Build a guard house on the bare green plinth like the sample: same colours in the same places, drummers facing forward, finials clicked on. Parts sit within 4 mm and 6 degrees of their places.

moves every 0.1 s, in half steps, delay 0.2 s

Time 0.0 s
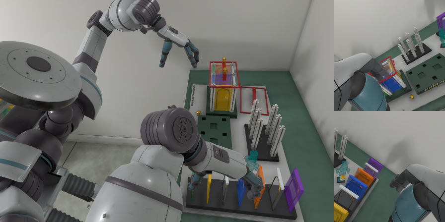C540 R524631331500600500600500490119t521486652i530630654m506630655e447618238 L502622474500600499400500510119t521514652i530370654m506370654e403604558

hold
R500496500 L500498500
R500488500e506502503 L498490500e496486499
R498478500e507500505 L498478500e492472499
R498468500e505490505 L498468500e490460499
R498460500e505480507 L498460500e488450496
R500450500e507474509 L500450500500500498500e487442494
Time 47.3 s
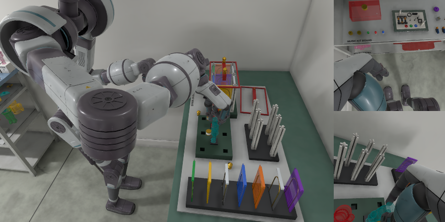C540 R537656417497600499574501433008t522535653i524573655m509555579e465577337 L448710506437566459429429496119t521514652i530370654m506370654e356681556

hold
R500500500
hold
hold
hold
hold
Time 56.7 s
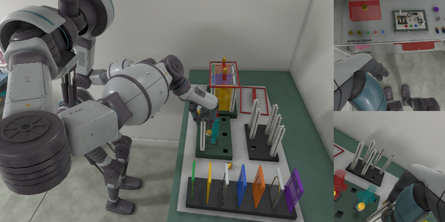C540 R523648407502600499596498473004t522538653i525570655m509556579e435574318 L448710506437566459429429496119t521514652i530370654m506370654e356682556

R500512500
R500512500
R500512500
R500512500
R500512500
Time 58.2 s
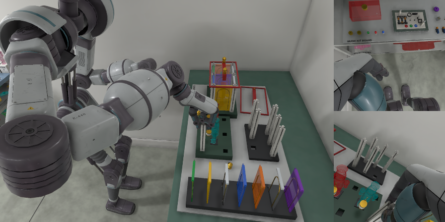C540 R523653407502600499597498474004t522539653i524571655m509556578e435576318 L448710506437566459429429496119t521514652i530370654m506370654e356681556

R500500500t500499500
R500496500i500501500
R500478500t500497500i500503499
R498460501t500493500i499510499m500500502e498478501
R500448500t500491500i498513499m500498508e495472498
R503448501t500490500i498512500m500500507e497476499
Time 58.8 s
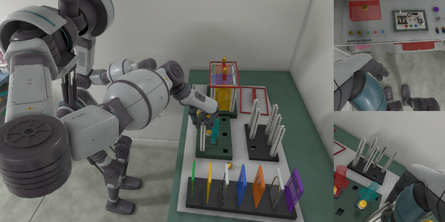C540 R523651407501600499597498474009t522536653i524574655m509556578e434576318 L448710506437566459429429496119t521514652i530370654m506370654e356682556

R521454505t499491500i498510500m500500507e513480506
R542464510m500500507e531482514
R573480517t500498500e555486526
R597496523t500501500m499499504e572494537
R608504525e579498545
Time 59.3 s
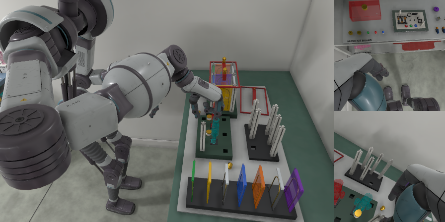C540 R527639408502600499597498474030t521522653i522591655m509555589e437570319 L448710505437566459429429496119t521514652i530370654m506370654e356681556

R608504525499500498500m500500501e575498546
R607504523e572502547
R606502524e569504551
R606502524e565504552
R601506523e561504552
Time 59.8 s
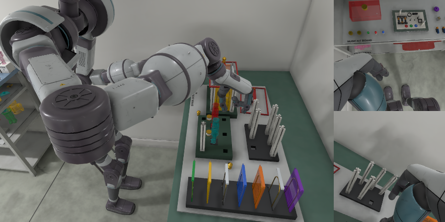C540 R554639414501600499597499474029t521523653i522592655m509554593e457569330 L448710506437566459429429496119t521514652i530370654m506370654e356682556

R577516517e545510540
R549524511e530514527
R522516502
hold
R499500498
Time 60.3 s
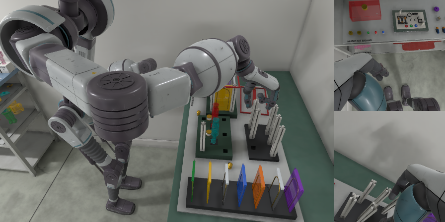C540 R577641419501600499597499474029t521523653i522592655m509554593e471570343 L448710506437566459429429496119t521514652i530370654m506370654e356681556

hold
R501502502
hold
hold
hold
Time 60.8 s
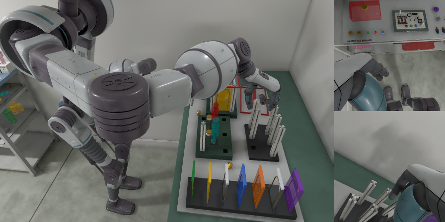C540 R577642419502600499597498474029t521523653i522592655m509554593e471571343 L448710506437566459429429496119t521514652i530370654m506370654e356681556

R502510512t500504500i500497500
R507522525t500506500i501495500
R508534527
R506540517t500505500i501496500
R502544506t500504500i500496500e507518506
R500540500t500504500i500496500e503516503
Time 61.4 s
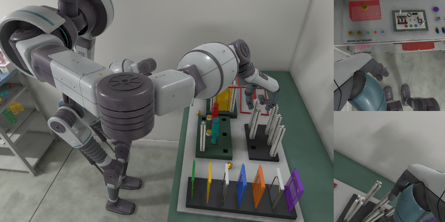C540 R579646423502600499597498474022t521528653i523588655m509554593e474573346 L448710506437566459429429496119t521514652i530370654m506370654e356681556

R499524498t500505500i500496500e501510502
R500510500t500505500i501496500
Rt500505500i501496500
Rt499505500i500496500
Rt500505500i500496500
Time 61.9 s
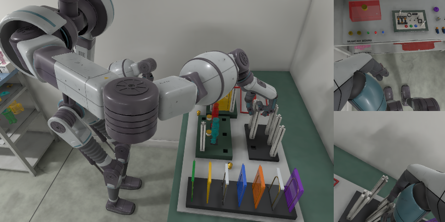C540 R579654424502600499597498474013t522535654i523582655m509554593e475576347 L448710505437566459429429496119t521514652i530370654m506370654e356681556

Rt500505500i500496500
Rt500505499i500496500
Rt500501500i500499500
Rt500506498i501495498m500500499
R500494500t501511496i502489496m500499496
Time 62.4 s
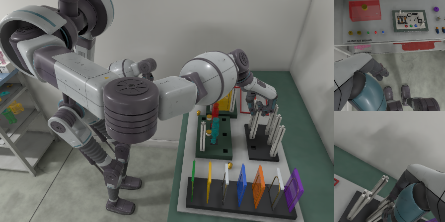C540 R579654424502600499597498474004t521541654i523577655m509555593e475577347 L448710506437566459429429496119t521514652i530370654m506370654e356681556

R500478500t501515495i502486495
R498458501m500500496
R485442501i502487496m500500496e492468490
R467432504t502514496m500500496e485462484
R441434508m500500496e473466474
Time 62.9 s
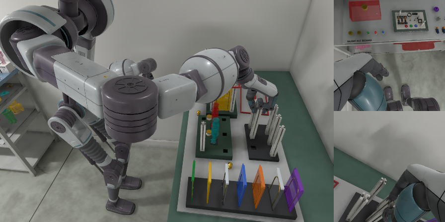C540 R579650424502600499597498474001t521543653i524576654m509554589e475575346 L448710506437566459429429496119t521514652i530370654m506370654e356681556

R416444511e464472467
R404454511m500500496e464474467
R401458510e464476469
R402458512m500500497e466478472
R402454514m500501497e464474473
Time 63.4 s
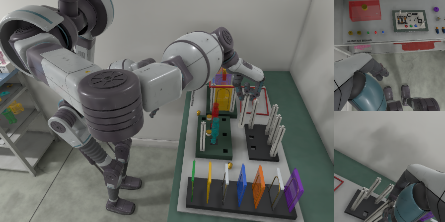C540 R562634426503600499597497474001t521543653i524576654m509554583e467567339 L448710506437566458429429496119t521514652i530370654m506370654e356681556

R402458514e467476476
R402464512e471482481
R412498510e476496481
R430536508e484514487
R462576506e500534496
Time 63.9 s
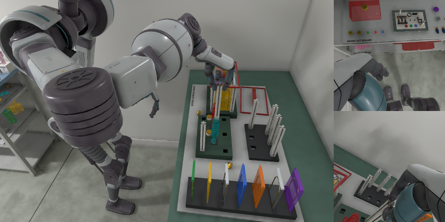C540 R536623429503600499597497474002t521543653i524576654m509555579e458561332 L448710506437565458429429496119t521514652i530370654m506370654e356681556

R488594502e509546501
R500584500e508542503
R502560499e505530502
R498532501e503514501
R496514501
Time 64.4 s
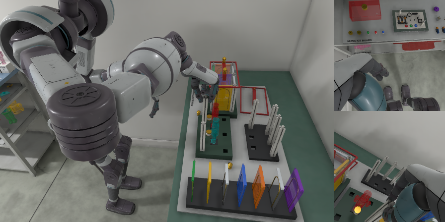C540 R527640430502600499597498474002t521543653i524576654m509555579e457569331 L448710506437566459429429496119t521514652i530370654m506370654e356682556

hold
hold
hold
hold
R500500500
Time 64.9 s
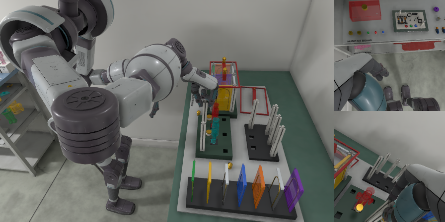C540 R527645430502600499597498474002t521543653i524576654m509555579e457571331 L448710506437566459429429496119t521514652i530370654m506370654e356682556

R498504501
R497508503499502498500
R497510503
R499512503
R500512500
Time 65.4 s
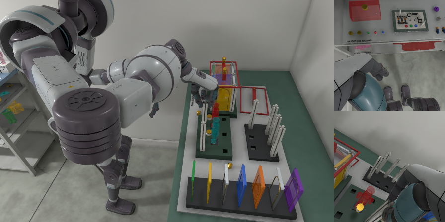C540 R526645430503600499596497474002t521543653i524576654m509555579e458572331 L448710506437566459429429496119t521514652i530370654m506370654e356682556

R500512500
R500510500
R500512500
R500512500
R500512500
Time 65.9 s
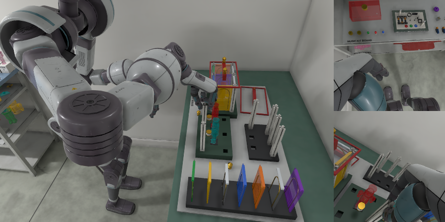C540 R526648431503600499596497474002t521543653i524576654m509555579e458574332 L448710506437566459429429496119t521514652i530370654m506370654e356682556

R500510500
R500510500
R500512500
R500510500
hold
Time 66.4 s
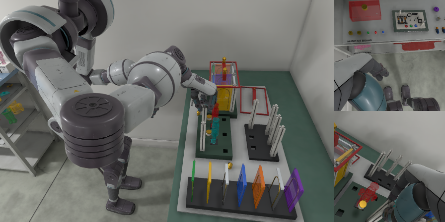C540 R526652431503600499596497474002t521543653i524576654m509555579e459576332 L448710506437566459429429496119t521514652i530370654m506370654e356682556

hold
Rt502511497i501489497
Rt501504499i501496499
Rt500499500i500501500
R500500500
Rt500499500
R500494500t500499500i500501500
R499478498t500498500i499502500e497482499
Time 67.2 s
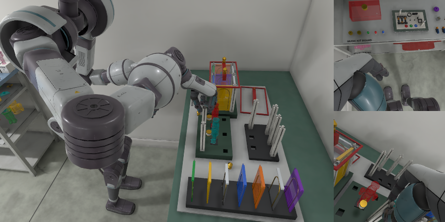C540 R526652431503600499596497474004t521541653i524578654m509555579e459576332 L448710506437566459429429496119t521514652i530370654m506370654e356682556

R499460498t500491500i499507500m500499504e497472497
R500450500t500488500i498510500m500500507e494470496
R501452502t500487500i498512500m500500507e497476499
R518452502t500490500i499509500m500500508e503474503
R537464503501500502500i499504500m499500507e512480510
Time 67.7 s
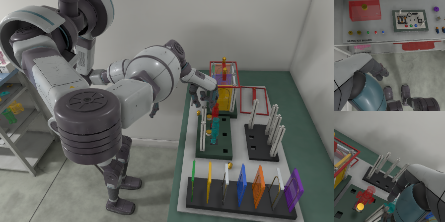C540 R526644431503600499596497474019t521531653i522586655m509555584e458572331 L448710506437566458429429496119t521514652i530370654m506370654e356681556

R571478505i500501500e525486520
R596494506e537494529
R607506506m500500502e543502535
R609506505e544504537
R607502506e543504539
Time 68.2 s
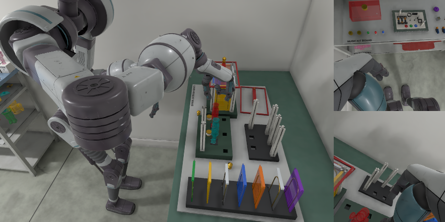C540 R542638432502600499596498474029t521524653i522593655m508555592e463568335 L448710506437566459429429496119t521514652i530370654m506370654e356681556

R607504506e542506542
R605502507501498497500e542506544
R601506506e540506543
R576518503
R550520502
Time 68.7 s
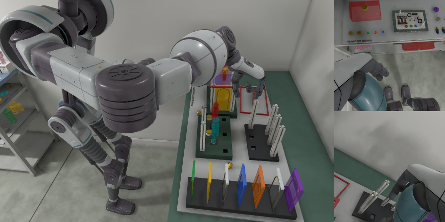C540 R571639433501600499597499474029t521523653i522593655m508554593e474568347 L448710506437566459429429496119t521514652i530370654m506370654e356681556

R522518500
hold
hold
hold
hold
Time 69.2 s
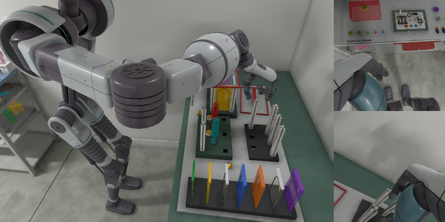C540 R580642434502600500597498474029t521523653i522593655m508554593e480571352 L448710506437566459429429496119t521514652i530370654m506370654e356682556

hold
R505512513t501502500i500499500
R507522525t500505500i500495500
R508536527
R506540517t500504500i500495500e513516517
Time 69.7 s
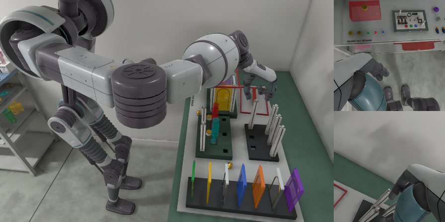C540 R580644436502600500597498474028t521524653i522592655m508554593e480571353 L448710505437566459429429496119t521514652i530370654m506370654e356682556

R503546507t500503500i500495500e506518510
R500538500t500503500i500495500e502518506
R499526498t500503500i500495500e501512502
Rt500504500i501495500
Rt500504500i501495500
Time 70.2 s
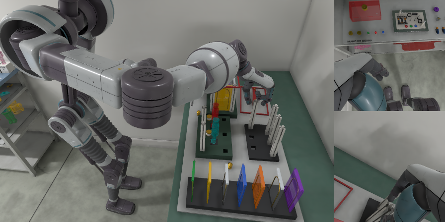C540 R581654439502600499597498474018t521530653i523584655m508554593e483576357 L448710506437566459429429496119t521514652i530370654m506370654e356681556

Rt500504500i501495500
Rt500504500i500495500
Rt500504500i500495500
Rt500504500i500495500
Rt500504500i501495500
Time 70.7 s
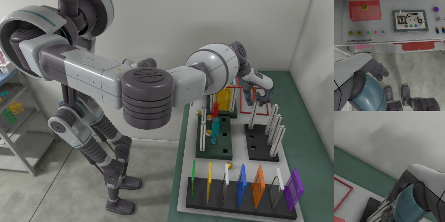C540 R581654439503600499597497474009t521536653i524577655m508554593e483577357 L448710506437566459429429496119t521514652i530370654m506370654e356681556

Rt500501500
Rt500504499i501495499m500500499
Rt501510497i502490496m500499496
R500498500t501516495i502486494
R500490500i502487495m500500496
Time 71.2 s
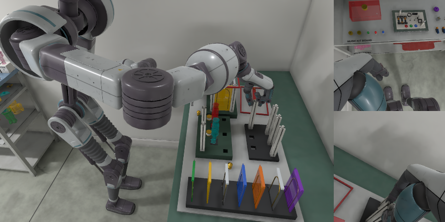C540 R581654439503600499597497474005t522538653i524573655m508554592e483577357 L448710506437566459429429496119t521514652i530370654m506370654e356681556

R500472500i502486496m500500496
R499452498t502514496m500500496
R499432498i502485495m500500496
R500416500e497454497
R501402502m500500496e497444499
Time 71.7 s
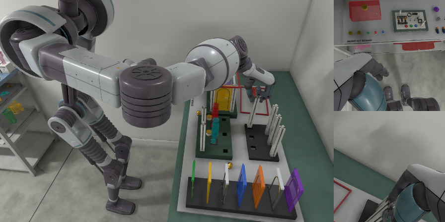C540 R581647438503600499597497474002t521540653i524573655m508554586e482575356 L448710506437566458429429496119t521514652i530370654m506370654e356681556

R497394503e495444498
R489394504m500500496e492448497
R469408510e489454494
R438444517m500501498e484468487
R411476525e482482481
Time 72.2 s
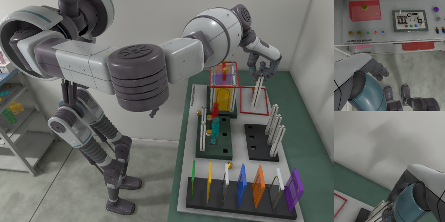C540 R580621439503600500597497474003t521540653i524572655m508554580e481562355 L448710506437566458429429496119t521514652i530370654m506370654e356682556

R400496530e482490481
R396506531e485494484
R396510531e489498489
R398514531e493498492
R399512532e497498497
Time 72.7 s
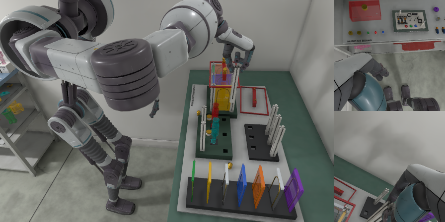C540 R556616446504600500597496474003t521540653i524572655m508555579e476556350 L448710506437566458429429496119t521514652i530370654m506370654e356682556

R406526530e500504500
R423554523e506522504
R448582516e510540505
R478600509e513552506
R494596502e510552505
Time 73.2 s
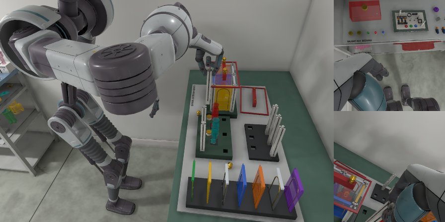C540 R532625453503600499597497474003t521540653i524572655m508555579e475558349 L448710506437566458429429496119t521514652i530370654m506370654e356681556

R500576500501500502500e508542503
R498552501e505530502
R498524501
hold
R500500500
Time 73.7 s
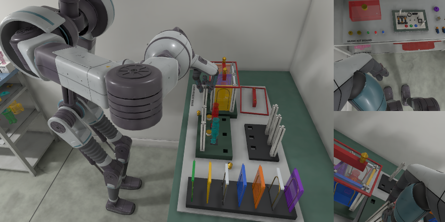C540 R530645454502600499597498474003t521540653i524572655m508555579e478570350 L448710506437566459429429496119t521514652i530370654m506370654e356682556

hold
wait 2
R500500500
R501504502501500497500
R501508502500498496500
R498512501
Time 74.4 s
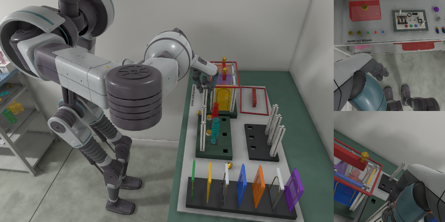C540 R530645454502600500597498474003t521540653i524572655m508555579e478570350 L448710506437566459429429496119t521514652i530370654m506370654e356682556

R498512501
R500512500
R500510500
R500510500
R500512500
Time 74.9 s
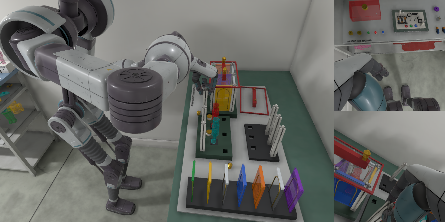C540 R531648454504600500597496475003t521540653i524572655m508555579e478572350 L448710506437566459429429496119t521514652i530370654m506370654e356682556

R500512500
R500512500
R500512500
R500512500
R500510500e501500502
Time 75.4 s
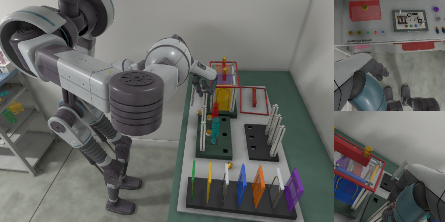C540 R531651454504600500597496475003t521540653i524572655m508555579e478574350 L448710506437566459429429496119t521514652i530370654m506370654e356682556

R500508500
hold
hold
hold
R501504497
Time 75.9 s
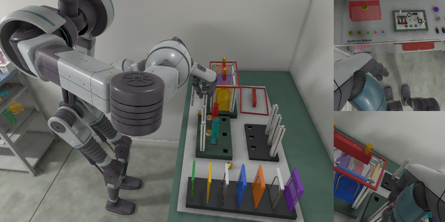C540 R530653454504600500597496475003t521540653i524572655m508555579e478575350 L448710506437566459429429496119t521514652i530370654m506370654e356681556

Rt501507498i501493498
Rt499500500i500499500
R500502500t500499500i500501500
hold
R502500499t501500500i500501500
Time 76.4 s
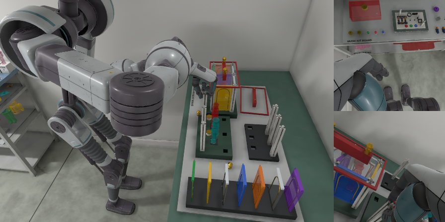C540 R530653454504600500597496475005t521539653i524573655m508555579e478575350 L448710506437566459429429496119t521514652i530370654m506370654e356681556

R502498499t501499500i500501500
R500486500t500495500i499505500m500500501
R500470500t500490500i498512499m500498504
R500456500t500489500i498513499m500499509
R498450501t500489500i498512500m500499507e497468497
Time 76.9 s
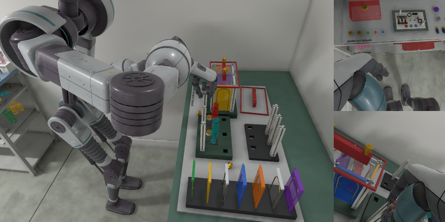C540 R531651454504600500597496475011t521535653i524577655m509555580e478575350 L448710506437566459429429496119t521514652i530370654m506370654e356682556

R504452494i499508500m500500503e494464496
R516454485t500497500m500500503
R535468467t500501500m500501506
R556486444t500501500
R571500428501502502500e467498465
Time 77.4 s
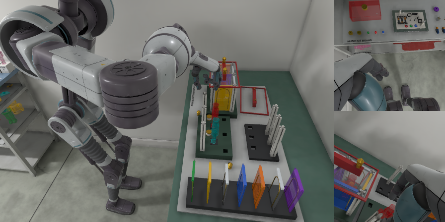C540 R533639452504600500597496475029t521523653i522592654m509553588e476567348 L448710506437566458429429496119t521514652i530370654m506370654e356681556

R576504424e469498469
R576500426500500500500e470498471
R575502426e474502478
R575502426e480504482
R574504425e483506483
